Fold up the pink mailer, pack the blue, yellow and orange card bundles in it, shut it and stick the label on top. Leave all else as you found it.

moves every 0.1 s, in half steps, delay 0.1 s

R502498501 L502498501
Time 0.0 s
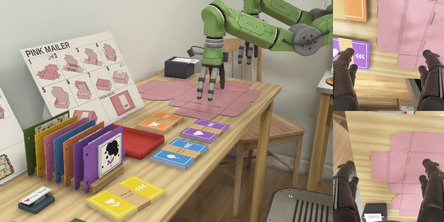C520 R588592670500600500462500407126t518426647i518574647m482574647r482426647e661553678 L541601580500600500538500592126t518574647i518426647m482426647r482574647e615557586

B498503499
R503500499 B491510498
R504500498 B483520496
B474530494
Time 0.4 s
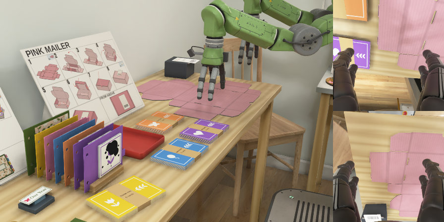C520 R589592669500600499462500408126t518426647i518574647m482574647r482426647e662553676 L541601578500600499538500592126t518574647i518426647m482426647r482574647e616557584

B468538493
B462544492
B459548490
B458550490
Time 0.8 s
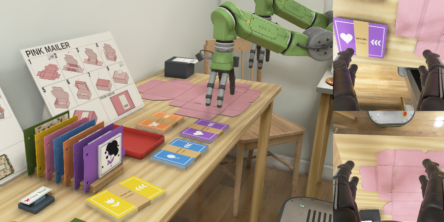C520 R596592652500600500460500408126t518426647i518574647m482574647r482426647e669553657 L547601562500600500540500592126t518574647i518426647m482426647r482574647e621557567

B459549490
B461546491
B465541492
B471534493
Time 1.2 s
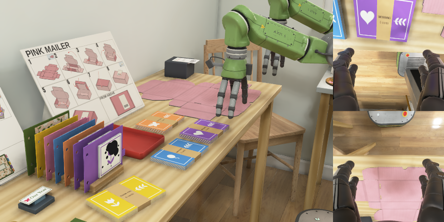C520 R606592626500600500457500410126t518426647i518574647m482574647r482426647e678553632 L553601538500600500543500590126t518574647i518426647m482426647r482574647e627557543

L502498504 B478525495
B487515497
hold
hold
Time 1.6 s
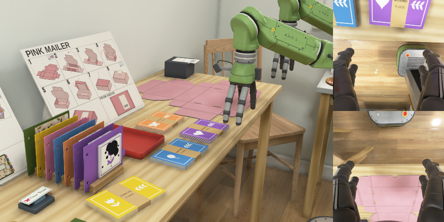C520 R610591614500600501456501410126t518426647i518574647m482574647r482426647e683553618 L557601527500600501544500590126t518574647i518426647m482426647r482574647e631557529

hold
hold
hold
hold
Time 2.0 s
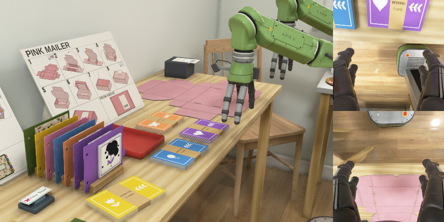C520 R609592616500600500456500410126t518426647i518574647m482574647r482426647e683553618 L556601529500600500544500590126t518574647i518426647m482426647r482574647e631557529

hold
hold
hold
R466508528502500508500t500504500i500496500m500496500r500504500 L479502549500540500500t500496500i500504500m500504500r500496500
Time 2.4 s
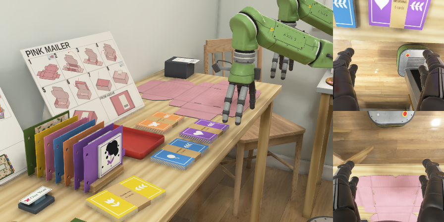C520 R609592615500600500456500410126t518426647i518574647m482574647r482426647e683553618 L556601528500600500544500590126t518574647i518426647m482426647r482574647e631557529

R433514551504502515500t500509500i500491500m500491500r500509500 L456506593500578500500t500490500i500510500m500510500r500490500
R416516563506502519500t500512500i500488500m500488500r500512500 L444508617501596503500t500488500i500512500m500512500r500488500
R414518565508502520500t500510500i500489500m500489500r500511500 L444508617501598503500t500490500i500511500m500511500r500489500
R416518566507502522500t500507500i500489500m500489500r500511500 L445506615502598504500t500493500i500511500m500511500r500489500
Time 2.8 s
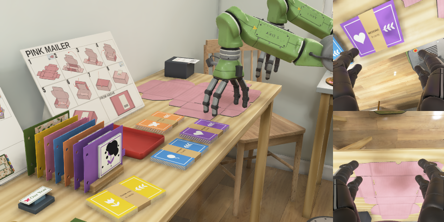C520 R595595625491600503455499411111t518436647i518563647m482563647r482437647e675557619 L547603546500600500584500555111t518563647i518437647m482437647r482563647e623558534

R417516565507504522500t500506500i500489500m500489500r500511500 L447504616503598507500t500494500i500511500m500511500r500489500
R418514563507504522500t500505500i500496500m500496500r500504500 L448506615503596509500t500495500i500504500m500504500r500496500
R418516563507502522500t500506500i500496500m500496500r500504500 L448506615502596511500t500494500i500504500m500504500r500496500
R417518565507502522500t500501500i500499500m500499500r500501500 L449506613501596516500t500499500i500501500m500501500r500499500
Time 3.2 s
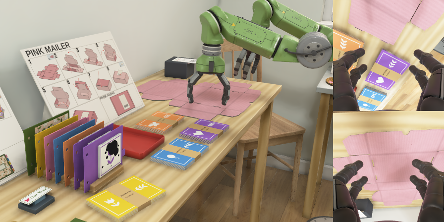C520 R579598637480598507454497411094t518444647i518553647m482553647r482447647e665561622 L537604567498600501600502496094t518556647i518447647m482447647r482553647e610557543

R416516563507502522500t500503501i500487500m500487500r500513500 L448506612502596518500t500497501i500514500m500514500r500486500
R417516565507502522500t500499500i500499500m500499500r500501500 L449508610501596523500t500501500i500501500m500501500r500499500
R417516565507502522500t500503500i500500499m500500499r500500499 L450506609501594527500t500498500i500501500m500501500r500499500
R418516563507502522500t500503499 L451506607499594533500t500497499r500505499
